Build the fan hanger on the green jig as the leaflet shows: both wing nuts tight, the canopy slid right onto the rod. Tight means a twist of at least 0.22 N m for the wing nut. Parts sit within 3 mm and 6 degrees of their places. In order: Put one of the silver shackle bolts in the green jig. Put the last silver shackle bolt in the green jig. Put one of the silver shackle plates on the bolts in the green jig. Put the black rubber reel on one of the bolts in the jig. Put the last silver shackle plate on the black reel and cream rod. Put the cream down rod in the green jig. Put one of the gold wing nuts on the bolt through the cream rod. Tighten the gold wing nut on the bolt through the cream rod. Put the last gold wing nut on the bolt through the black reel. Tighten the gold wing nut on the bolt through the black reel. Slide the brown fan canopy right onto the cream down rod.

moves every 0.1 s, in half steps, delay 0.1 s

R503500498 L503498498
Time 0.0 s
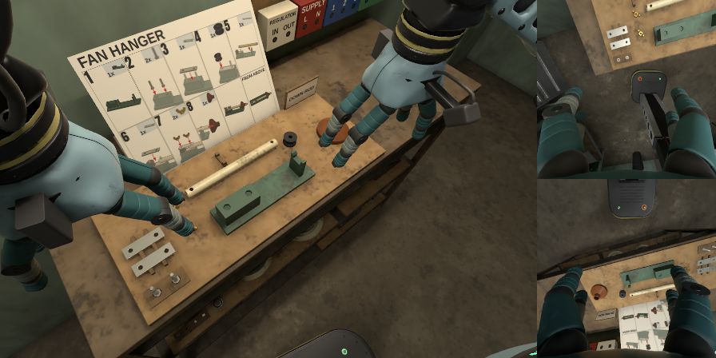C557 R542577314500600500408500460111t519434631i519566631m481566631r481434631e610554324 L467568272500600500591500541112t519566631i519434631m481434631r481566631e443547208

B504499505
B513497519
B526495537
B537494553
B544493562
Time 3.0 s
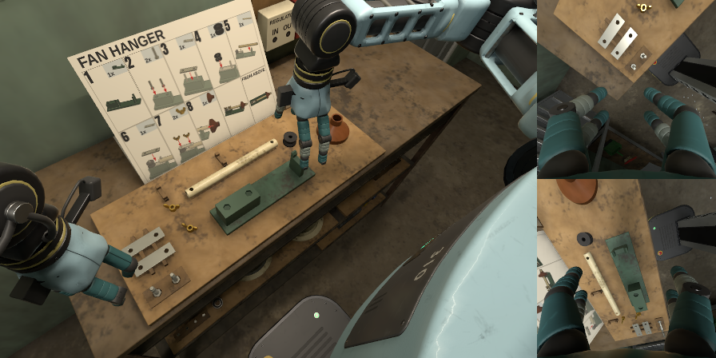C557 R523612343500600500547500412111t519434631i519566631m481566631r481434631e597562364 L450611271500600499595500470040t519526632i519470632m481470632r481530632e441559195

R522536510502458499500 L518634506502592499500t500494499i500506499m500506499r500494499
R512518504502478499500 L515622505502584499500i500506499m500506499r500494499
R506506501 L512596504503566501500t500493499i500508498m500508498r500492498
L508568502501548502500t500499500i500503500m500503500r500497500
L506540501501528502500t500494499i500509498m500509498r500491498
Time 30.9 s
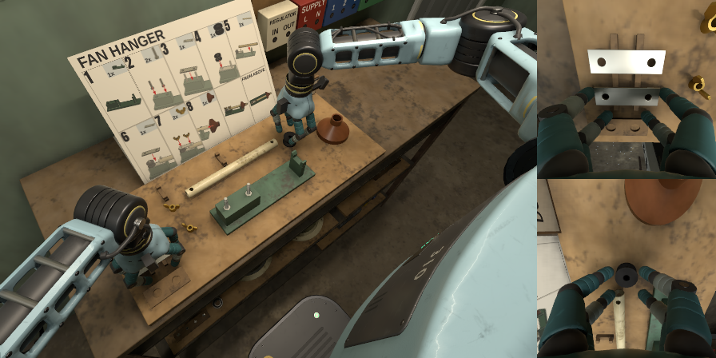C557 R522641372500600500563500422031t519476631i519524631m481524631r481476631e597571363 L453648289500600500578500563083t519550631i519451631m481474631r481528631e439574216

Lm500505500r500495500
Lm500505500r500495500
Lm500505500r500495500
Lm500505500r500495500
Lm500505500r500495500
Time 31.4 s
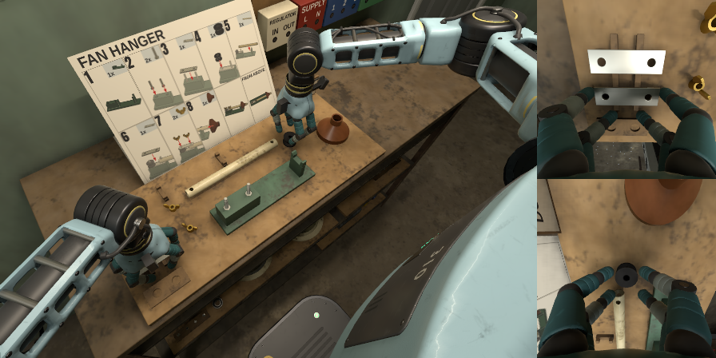C557 R522641372500600500563500422031t519476631i519524631m481524631r481476631e597571363 L453648289500600500578500563083t519550631i519451631m481481631r481520631e439574216

Lm500505500r500495500
Lm500505500r500495500
Lm500505500r500495500
Lm500505500r500495500
Lm500505500r500495500
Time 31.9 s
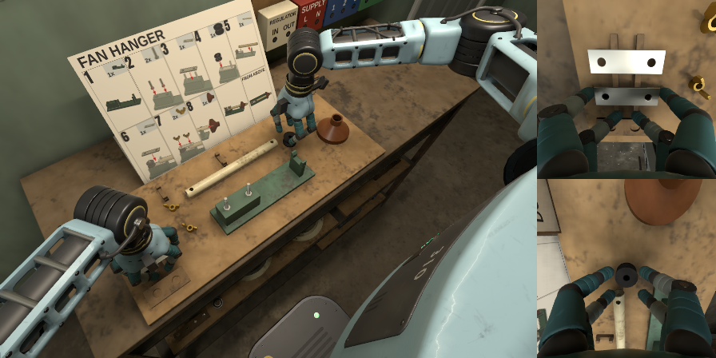C557 R522641372500600500563500422031t519476631i519524631m481524631r481476631e597571363 L453648289500600500578500563083t519550631i519451631m481488631r481513631e439574216

Lm500505500r500495500
Lm500505500r500495500
Lm500505500r500495500
Lt500497500i500506500m500504498r500496498
Lt500489500i500517500m500512493r500487493
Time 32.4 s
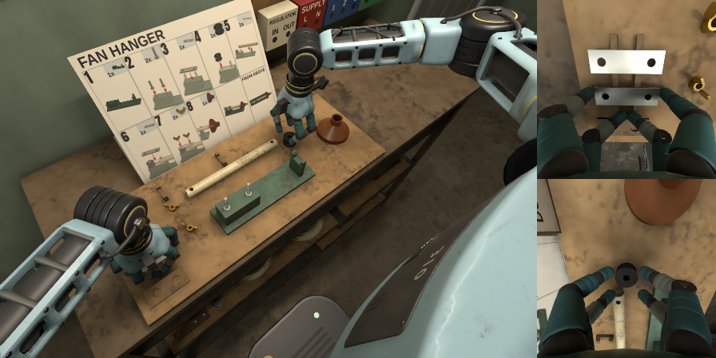C557 R522641372500600500563500422031t519476631i519524631m481524631r481476631e597571363 L453648289500600500578500563083t519550631i519451631m481494631r481508632e439574216

Lt500482500i500528498m500521487r500479487
Lt500480500i500530498m500522486r500477486
Lt500479499i500531496m500523486r500476486
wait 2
L502486499t500480499
L506470501
L522446510
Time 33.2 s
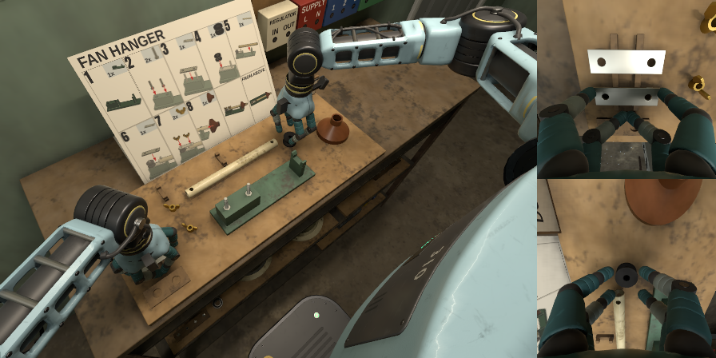C557 R522641372500600500563500422031t519476631i519524631m481524631r481476631e597571363 L453647289500600500578500563078t519547631i519453631m481495630r481506630e439573216

L546428521
L570412534
L588404544
L602404552e505478584
L612414556e512478600
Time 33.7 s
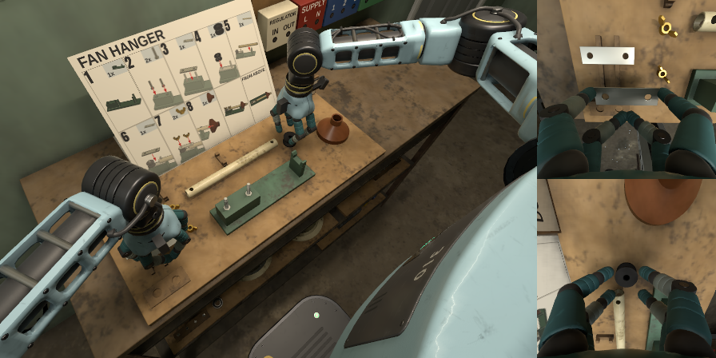C557 R522641372500600501563500422031t519476631i519524631m481524631r481476631e597571363 L463633295499600500578500563078t519547631i519453631m481495630r481506630e438570224

L622438561
L629464564
L629492564
L621508560502500499500
L599514547
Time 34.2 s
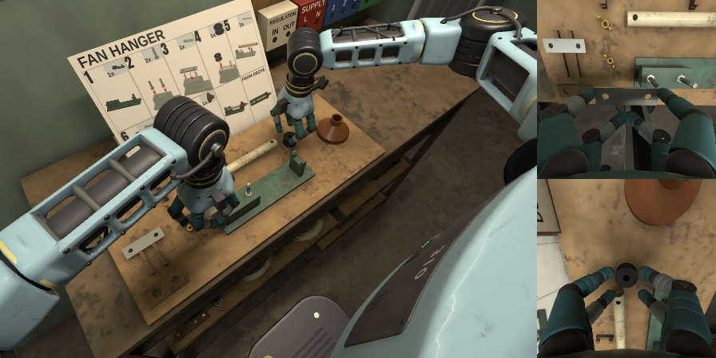C557 R522641373500600500563500422031t519476631i519524631m481524631r481476631e597571363 L486624307499600499578501563078t519547631i519453631m481495630r481506630e444570247

L572514533
L542508519
L520504506
hold
hold
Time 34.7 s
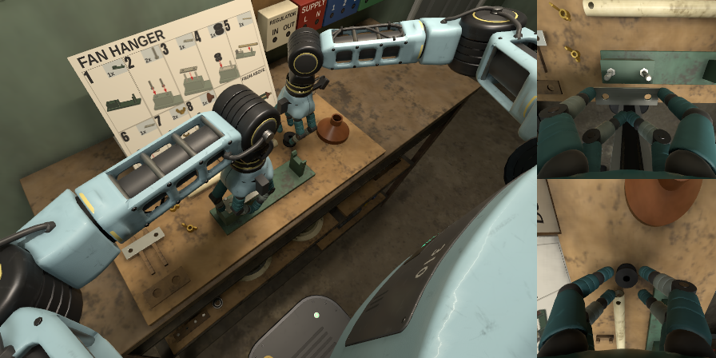C557 R522641373500600500563500422031t519476631i519524631m481524631r481476631e597571363 L497626314499600500578500563078t519547631i519453631m481495630r481506630e449571255

hold
hold
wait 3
L493502507
L486504516
L480506521
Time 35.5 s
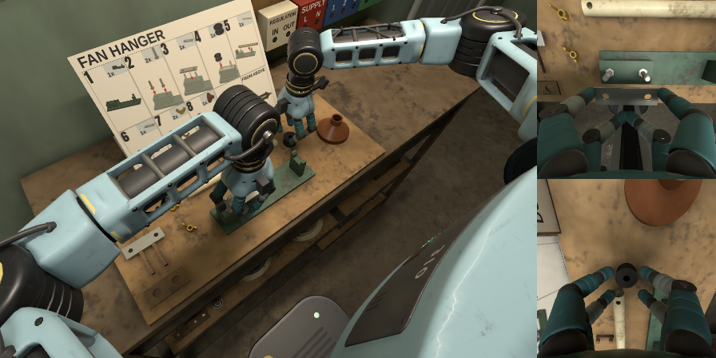C557 R522641372500600500563500422031t519476631i519524631m481524631r481476631e597571363 L497626314500600500578500563078t519547631i519453631m481495630r481506630e449571255

L480506521
L486506516
L492508510
L497508502
L500508500
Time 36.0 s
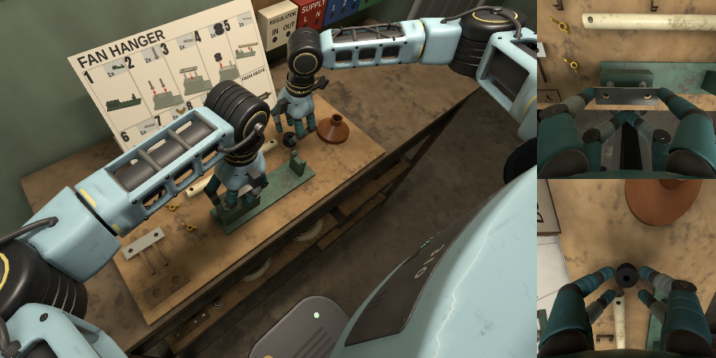C557 R522641373500600500563500422031t519476631i519524631m481524631r481476631e597571363 L494628318500600500578500563078t519547631i519453631m481495630r481506630e449572255

L501506497
hold
hold
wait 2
L501504497
L501512497
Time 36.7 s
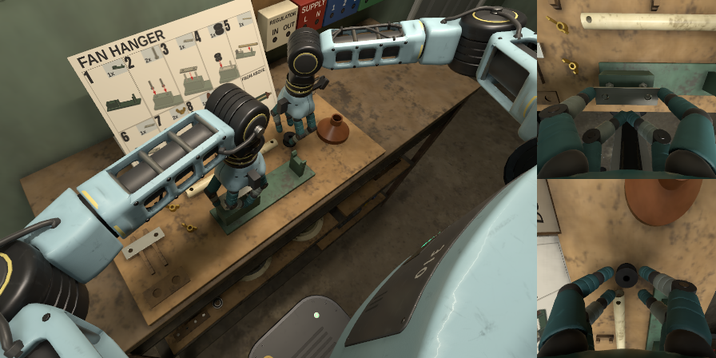C557 R522641373500600500563500422031t519476631i519524631m481524631r481476631e597571363 L494629318500600500578500563078t519547631i519453631m481495630r481506630e449572255

L501522497
L499528498
L499528498
L499524498t500485500i500524499m500518491r500482491
L501516497t500495500i500508500m500506497r500494497
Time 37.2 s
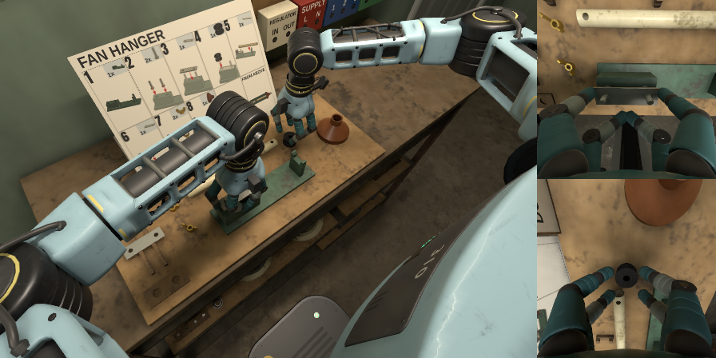C557 R522641373500600500563500422031t519476631i519524631m481524631r481476631e597571363 L494633318500600500578500563078t519547631i519453631m481495630r481506630e450574255

Lt500501500i500499500m500499500r500501500
L501504497t500503500i500497500m500497500r500503500
Lt500505500i500496500m500495499r500505499
Lt500517500i500484500m500472501r500528501
Lt500516500i500483500m500456501r500544501
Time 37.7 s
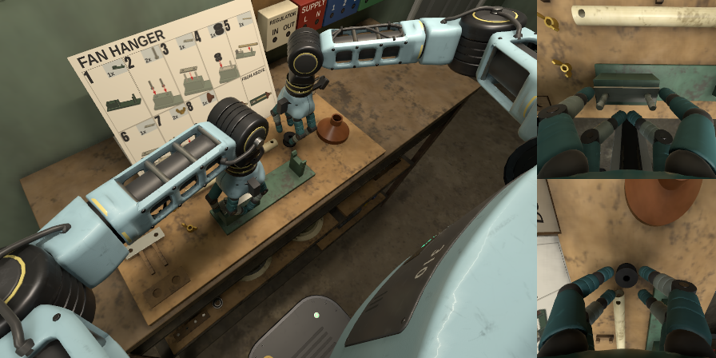C557 R522641373500600500563500422031t519476631i519524631m481524631r481476631e597571363 L494635318500600500578500563087t519552631i519449631m481491630r481510630e450575255

Lt500509500i500490500m500459501r500540501
Lt500498500i500501500m500473499r500526499
Lt500492500i500507500r500512498
Lt500491500i500508500
hold
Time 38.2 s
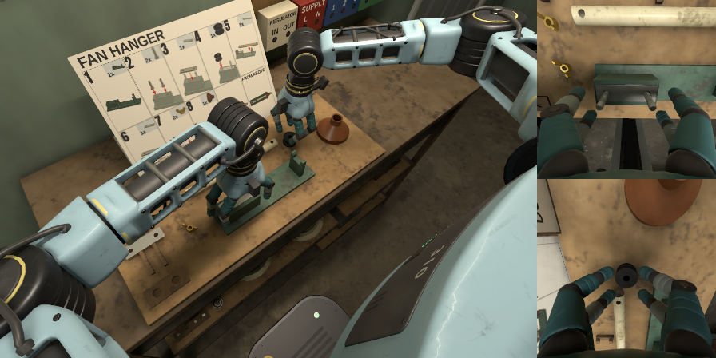C557 R522641373500600500563500422031t519476631i519524631m481524631r481476631e597571363 L494635318500600500578500563103t519559631i519440631m481447632r481554632e450575255

hold
hold
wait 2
R501506497 L501486497
R501514497 L498472497500502500500t500495500i500505500m500505500r500494500
R499526498498498501500 L484454493500514500500t500489500i500511500m500511500r500488500
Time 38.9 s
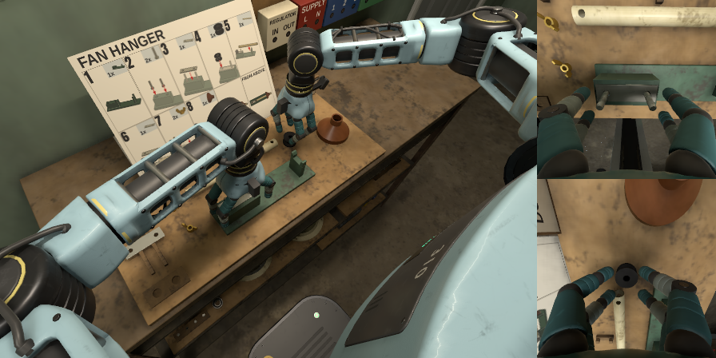C557 R522641373500600500563500422031t519476631i519524631m481524631r481476631e597571362 L494634318500600500578500563094t519555631i519445631m481446631r481555631e450574255

R499536498 L464446487500532500500t500489500i500511500m500511500r500488500
R499534498 L430450477500562500500t500489500i500511500m500511500r500488500
R501530497 L397462467500590500500t500489500i500511500m500511500r500488500
R500518496 L374484460500614500500t500488500i500511500m500511500r500488500
Rt500506500i500493500m500493500r500507500 L363502457500628500500t500488500i500511500m500511500r500488500
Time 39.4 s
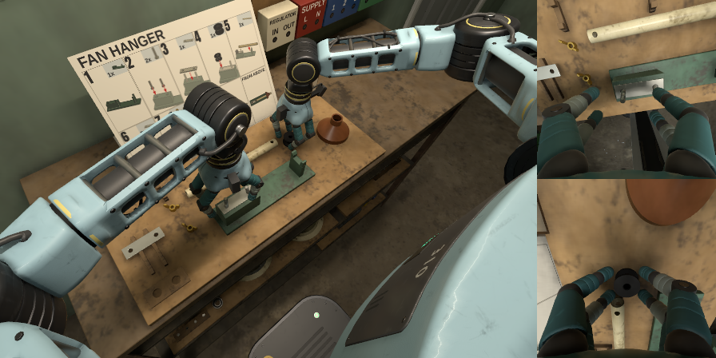C557 R522647373500600499563500423031t519476631i519524631m481524631r481476631e596573362 L483626315500600501594500534061t519538631i519460631m481461632r481538631e443569246

Rt500505500i500495499m500495499r500505499 L363530457500634500500t500490500i500512500m500512500r500490500
Rt500512496i500481493m500481493r500519493 L367552459498636501500t500495500i500505500m500505500r500495500
Rt500505500i500495500m500495500r500505500 L378568462498630501500t500497500i500506500m500506500r500496500
Rt500503501i500498501m500498501r500502501 L390572466499618503500t500497499i500504499m500505499r500496499
Rt500498501i500503502m500503502r500497502 L412560472501594502500t500493498i500510497m500510497r500490498
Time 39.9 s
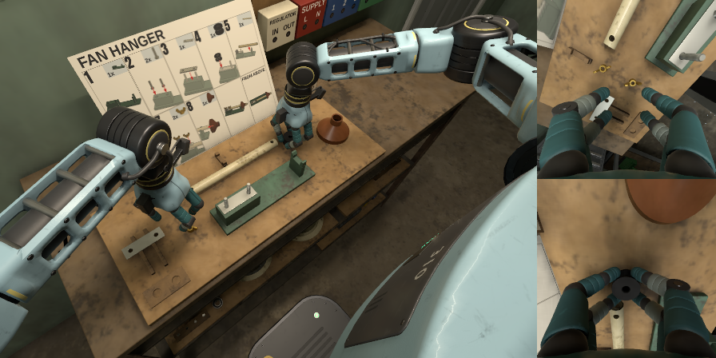C557 R522648372500600500563500423011t519486630i519513629m481513629r481487629e596574362 L458633307501600500587499450039t519527631i519472632m481472632r481527631e439569232

Rt500512495i500482492m500482492r500518492 L438544479501568502500t500499500i500502500m500501500r500499500
Rt500522488i500467480m500467480r500533480 L464526487501542502500
Rt500522489i500468480m500468480r500532480 Lt500503501
Rt500517491i500473484m500473484r500527484 L495504496m500498500
Rt499516492m500475485r500526485
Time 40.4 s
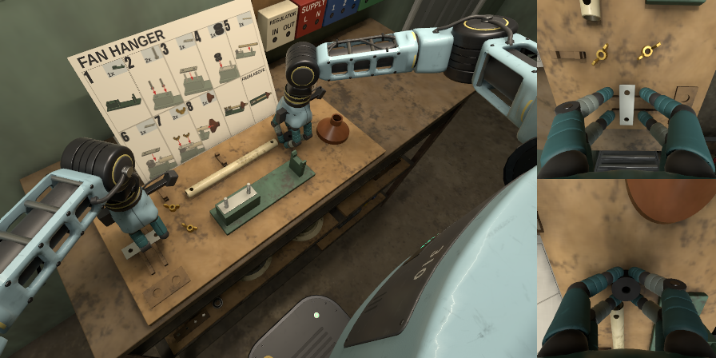C557 R522648372500600500563500423004t520490629i519510629m481509629r481490629e596574362 L448641303500600500562500422034t519525631i519475631m481475631r481525631e439570228

Rt499515493i500474486m500476486r500525486
Rt499514493i500475486m500477486r500524486
Rm500477487r500523487
Ri500476486m500478487
Rt499513494i500477487m500478488
Rr500522488
Rm500479488
Rt499512494i500478488
Rm500480489r500521489
hold
R502496499t498512495i500479489m500481489r500520489
R502486499
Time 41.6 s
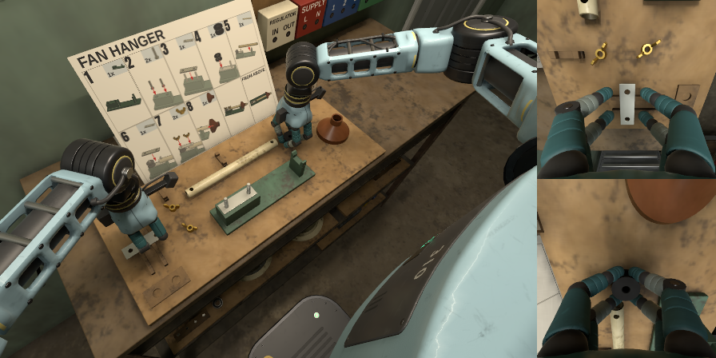C557 R522648372500600500563500423004t520490629i519510629m481509629r481490629e596574362 L448641303500600500562500421035t519525631i519474631m481474631r481525631e439570228

R500474496t498511495
R489454481i500480490m500482490r500520490
R478436464r500519490
R462422441i500481490
R451412424
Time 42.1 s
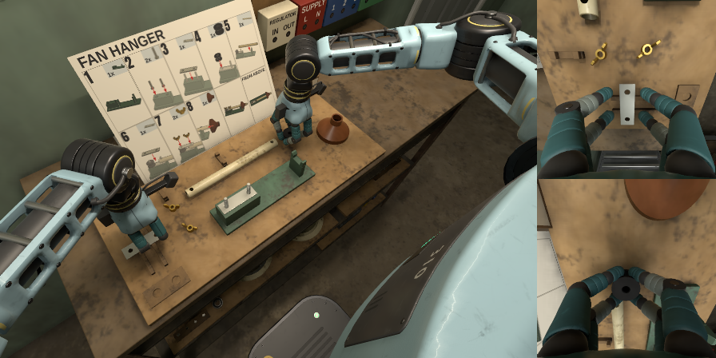C557 R520641370500600500563500423004t520490629i519510629m481509629r481490629e595571362 L448641303500600500562500421035t519525631i519474631m481474631r481525631e439570228

R443410411e448472504
R439412404t499510496m500483491r500518491e437472501
R435422397e425476497
R431436392e415480491
R427456385i500482491e406486485
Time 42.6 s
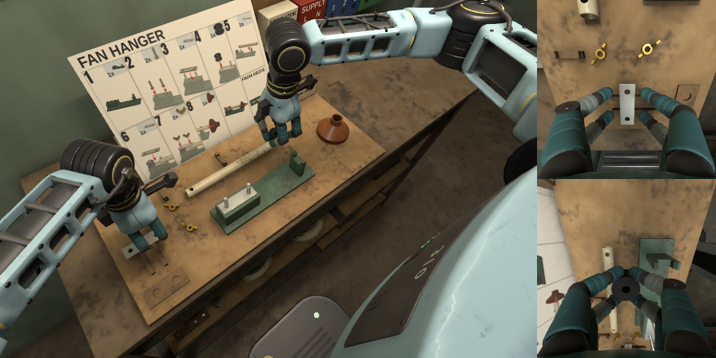C557 R509625352500600500563500423004t520490629i519510629m481509629r481490629e584566362 L448641303500600500562500421035t519525631i519474631m481474631r481525631e439570228

R424474380m500484491
R423486378t498509496m500484492r500517492
R423496378i500483492
R427506385500502500500
R435516397
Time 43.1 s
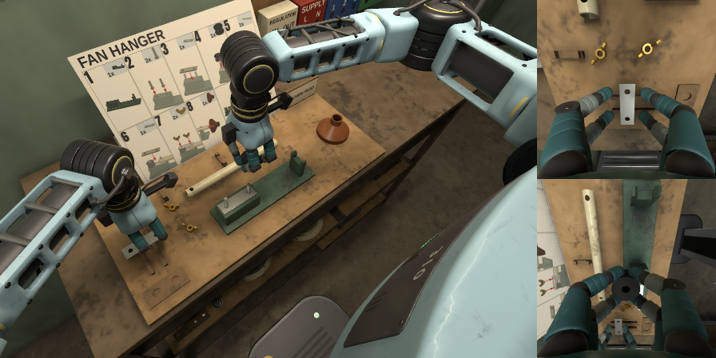C557 R495621330500600500563500423004t520490629i519510629m481509629r481490629e564566356 L448641303500600500562500421035t519525631i519474631m481474631r481525631e439570228

R451520420
R467520443
R482514467
Ri500484492m500485492r500516492
hold
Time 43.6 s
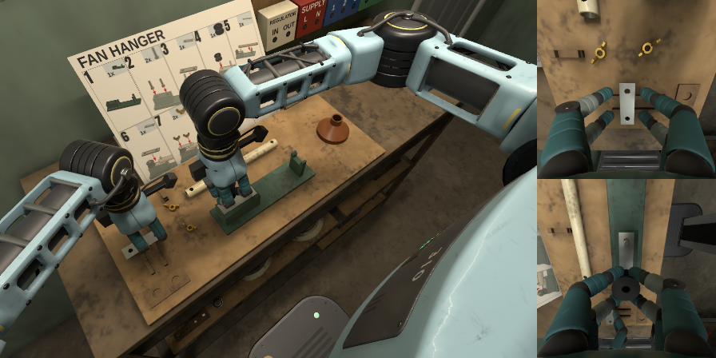C557 R486624316501600500563500422004t520490629i519510629m481509629r481490629e555568350 L448641303500600500562500421035t519525631i519474631m481474631r481525631e439570228

hold
hold
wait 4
R504504502
R505508504
R503510505
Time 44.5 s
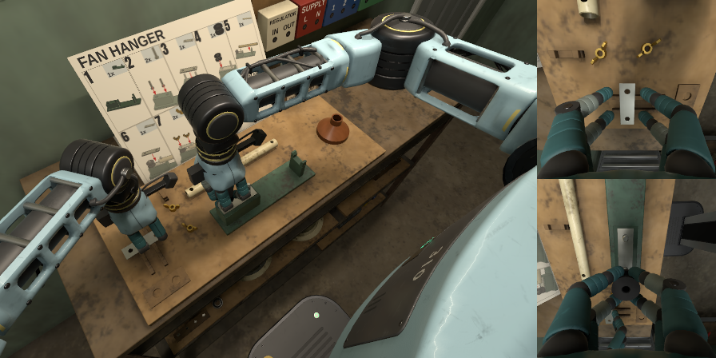C557 R486625316500600500563500422004t520490629i519510629m481509629r481490629e555569350 L448641303500600501562500421035t519525631i519474631m481474631r481525631e439570228

R504510502
R503510501
R503508501
hold
R503504501
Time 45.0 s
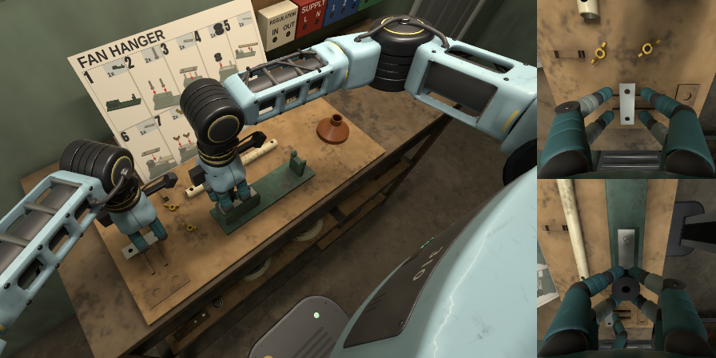C557 R486627316500600500563500422004t520490629i519510629m481509629r481490629e555569350 L448641303500600501562500421035t519525631i519474631m481474631r481525631e439570228

hold
hold
hold
R503506498
R503514498
R502526499
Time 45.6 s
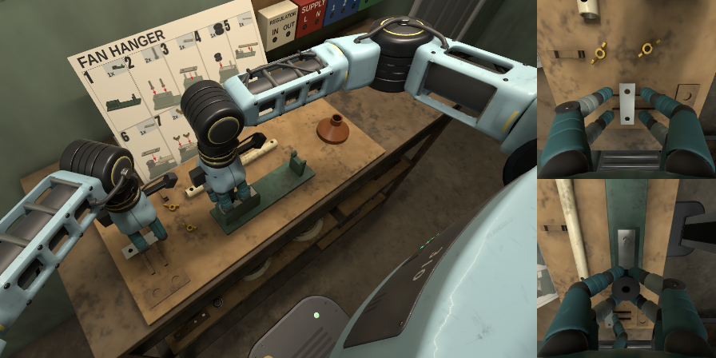C557 R486628316500600500563500422004t520490629i519510629m481509629r481490629e555570350 L448641303500600501562500421035t519525631i519474631m481474631r481525631e439570228

R502532499
R503532501
R504528500t499508496
R504520500t499503498i500491495m500492495r500509495
Rt499494501i500503500m500505500r500496500
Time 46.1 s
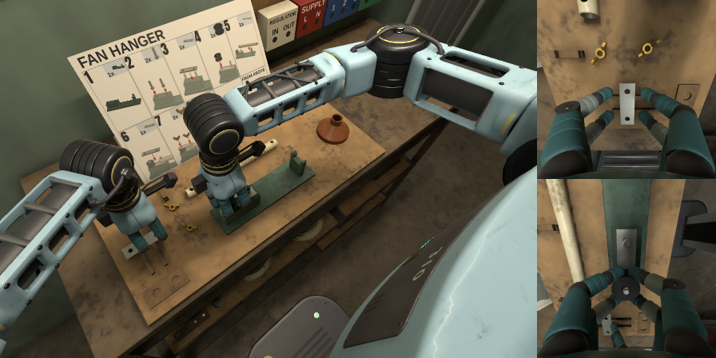C557 R486634316500600500563500422004t520490629i519510629m481509629r481490629e555573349 L448641303500600501562500421035t519525631i519474631m481474631r481525631e439570228

Rt499487502i500513502m500514502r500487502
Rt499486502i500515502m500516502r500485502
Ri500513502m500513502r500487502
Rt500496501i500506501m500506501r500494501
Rt500499500i500501500r500499500
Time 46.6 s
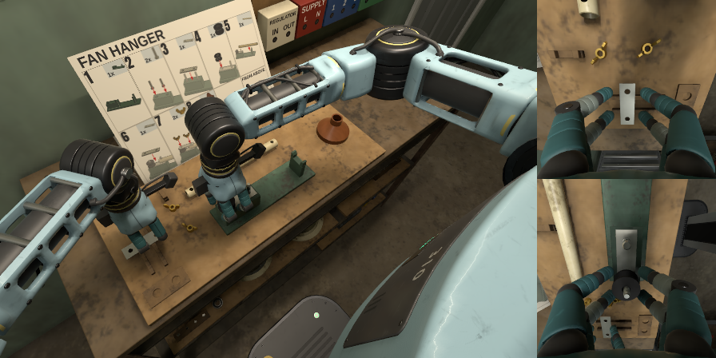C557 R486634316500600500563500422033t519475631i519524631m481524631r481476631e555573349 L448641303500600500562500421035t519525631i519474631m481474631r481525631e439570228

Rt500501500
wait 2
R502488499 L502504499
R503474501t500497500i500503500m500502500r500498500 L502512499500498500500
R501448506e502470508 L502526496
R502428518i500502500r500498500 L502538496498496501500
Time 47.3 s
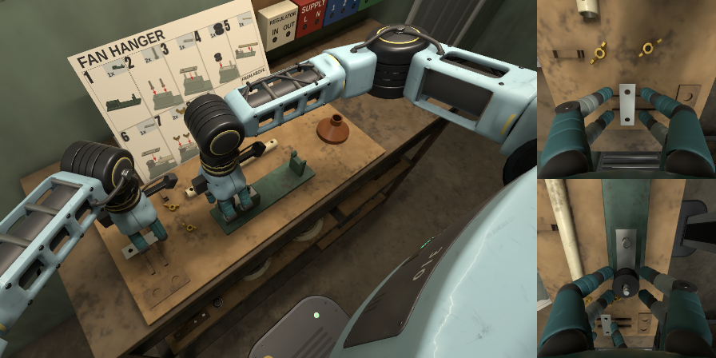C557 R486631317500600500563500422035t519474631i519526631m481526631r481475631e555572349 L448642303500600500562500422035t519525631i519474631m481474631r481525631e439571228

R500426538 L503538498
R499440557r500499500 L503530498
R497470584 L504518500
R497498605 Lt500495500i500506500m500505500r500495500
R498536607
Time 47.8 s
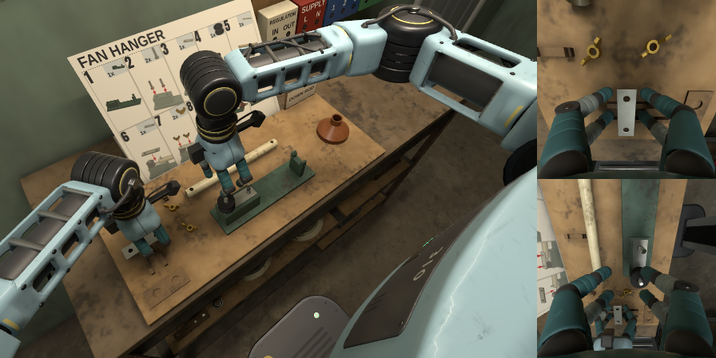C557 R485622328500600500563500422037t519473631i519526631m481526631r481474631e558566352 L448648303500600500563500422033t519524631i519475631m481475631r481525631e439573229

R498568600 L502500499t500495500i500506500r500495500
R500588584 Lt500495500i500506500m500505500r500495500
R499592571 Lt500495500i500506500r500495500
R501578551 Lt500500499i500501500m500502500r500499500
R500558535 Lt500494498i500511496m500509497r500491497
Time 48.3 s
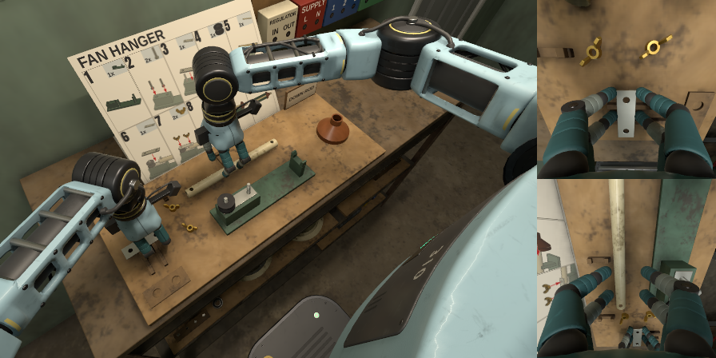C557 R484636344501600499563499422037t519473631i519526631m481526631r481474631e559572352 L448648303500600500563500422023t519519632i519480632m481480631r481519631e439573229

R502534518 Lt500487495i500521491m500519492r500481492
R502518508 Lt500482493i500527487m500526488r500474488
Lm500524489
R503502501
Lr500476489
